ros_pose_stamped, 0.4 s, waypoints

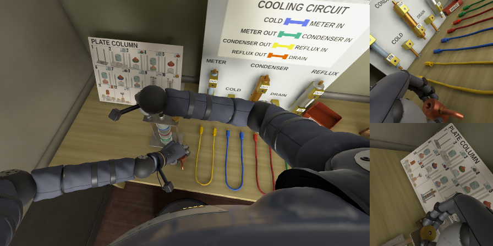R 493 26 221, 0 1 -100, 98 20 1, 18, tips 13 29 124, 25 62 125, 6 64 125, -10 43 56, -22 42 51. L 353 -68 45, 11 -22 -97, -42 87 -24, 25, tips 15 -27 124, 24 -67 125, 6 -67 125, -10 -43 56, -22 -42 51. Base. Head -15 60. Camera 115 -18 754, 49 -13 -86, -27 -96 0
right_pose: {position: {x: 0.4932, y: 0.0259, z: 0.2210}, orientation: {x: -0.633, y: -0.774, z: -0.005, w: 0.001}}
right_gripper: {position: 0.0184}
right_thumb: {thumb_x: 0.0129, thumb_y: 0.0294, thumb_z: 0.1242}
right_index: {index_x: 0.0248, index_y: 0.0616, index_z: 0.1251}
right_middle: {middle_x: 0.0060, middle_y: 0.0639, middle_z: 0.1254}
right_ring: {ring_x: -0.0102, ring_y: 0.0431, ring_z: 0.0559}
right_little: {little_x: -0.0221, little_y: 0.0419, little_z: 0.0508}
left_pose: {position: {x: 0.3530, y: -0.0684, z: 0.0447}, orientation: {x: -0.223, y: 0.967, z: -0.120, w: 0.028}}
left_gripper: {position: 0.0252}
left_thumb: {thumb_x: 0.0153, thumb_y: -0.0268, thumb_z: 0.1241}
left_index: {index_x: 0.0238, index_y: -0.0669, index_z: 0.1247}
left_middle: {middle_x: 0.0063, middle_y: -0.0671, middle_z: 0.1249}
left_ring: {ring_x: -0.0100, ring_y: -0.0430, ring_z: 0.0556}
left_little: {little_x: -0.0220, little_y: -0.0418, little_z: 0.0511}
base: {forward: 0.0000, left: 0.0000, turn_left: 0.000}
head: {pan: -0.268, tilt: 1.040}

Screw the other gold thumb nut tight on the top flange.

right_pose: {position: {x: 0.4947, y: 0.0261, z: 0.2214}, orientation: {x: -0.616, y: -0.788, z: -0.002, w: -0.001}}
right_gripper: {position: 0.0268}
right_thumb: {thumb_x: 0.0111, thumb_y: 0.0249, thumb_z: 0.1236}
right_index: {index_x: 0.0248, index_y: 0.0662, index_z: 0.1251}
right_middle: {middle_x: 0.0062, middle_y: 0.0690, middle_z: 0.1255}
right_ring: {ring_x: -0.0107, ring_y: 0.0427, ring_z: 0.0555}
right_little: {little_x: -0.0217, little_y: 0.0417, little_z: 0.0511}
left_pose: {position: {x: 0.3530, y: -0.0682, z: 0.0451}, orientation: {x: -0.223, y: 0.967, z: -0.120, w: 0.028}}
left_gripper: {position: 0.0106}
left_thumb: {thumb_x: 0.0162, thumb_y: -0.0448, thumb_z: 0.1191}
left_index: {index_x: 0.0224, index_y: -0.0587, index_z: 0.1232}
left_middle: {middle_x: 0.0060, middle_y: -0.0595, middle_z: 0.1219}
left_ring: {ring_x: -0.0101, ring_y: -0.0427, ring_z: 0.0555}
left_little: {little_x: -0.0214, little_y: -0.0414, little_z: 0.0511}
base: {forward: 0.0002, left: 0.0000, turn_left: 0.000}
head: {pan: -0.270, tilt: 1.038}
